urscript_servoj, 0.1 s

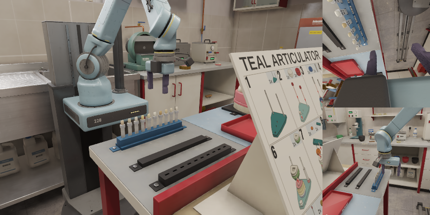R joints -44 25 -43 119 11 52 63, 471 75 121, 1 0 -100, -100 1 -1, 72. Torso joints 531. Base. Camera 997 -347 283, -75 58 -32, 61 79 1
servoj([-0.7722, 0.4393, -0.7521, 2.0746, 0.1908, 0.9051, 1.0939])
rq_move(0)
set_torso([0.531])
set_base([0.000, 0.000, 0.0000])

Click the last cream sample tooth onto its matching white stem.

servoj([-0.8597, 0.3515, -0.7943, 2.2002, 0.1477, 0.8485, 1.1605])
